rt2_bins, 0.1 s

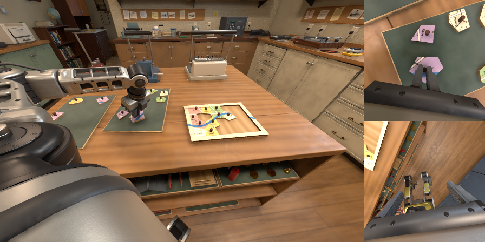R 305 -153 331, 0 0 -100, 0 -100 0, 110. L 326 500 47, -3 38 -93, 100 9 0, 10. Base. Head 38 41. Camera 106 52 396, 59 47 -66, 62 -78 0

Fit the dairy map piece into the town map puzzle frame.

0 128 128 128 128 128 128 0 134 122 134 127 129 121 255 128 128 128 128 128
